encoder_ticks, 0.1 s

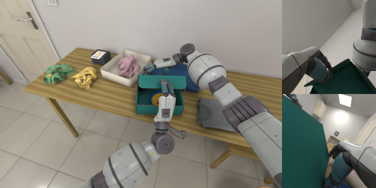R joints 79 25 -40 52 107 -84 -77, 845 -135 894, -9 42 -90, 5 91 41, 91, tips 18 2 153, 30 113 155, 6 113 154. L joints 44 11 -61 101 -107 -59 103, 660 -159 1008, 99 -10 5, 4 -1 -100, 0, tips 22 -49 152, 30 -68 155, 6 -68 152. Torso joints 473. Base. Head -5 46. Camera 199 -6 1436, 70 -6 -72, -8 -100 0
2945,2334,1593,2638,3263,1095,1175,91,18,2,153,30,113,155,6,113,154,2544,2172,1349,3195,828,1376,3224,0,22,-49,152,30,-68,155,6,-68,152,473,0,0,2048,1995,2568

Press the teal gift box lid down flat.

2945,2334,1592,2638,3263,1097,1180,90,24,3,154,30,112,154,6,113,154,2538,2171,1358,3200,855,1395,3202,0,24,-70,144,29,-51,148,7,-65,151,473,0,0,2048,1996,2569
